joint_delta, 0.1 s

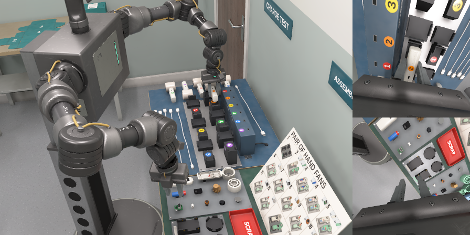R joints 103 56 -115 121 -67 -1 -116, 444 -336 203, 6 12 -99, 100 -1 6, 32. L joints 84 57 -106 106 -71 -9 -111, 451 401 113, 0 -1 -100, -94 -35 0, 26. Torso joints 813. Base. Camera 718 -1147 1105, -24 78 -58, 97 24 -8

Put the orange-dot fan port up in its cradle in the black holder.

R500500500500500500500500 L480493495486517482492487 B500500500
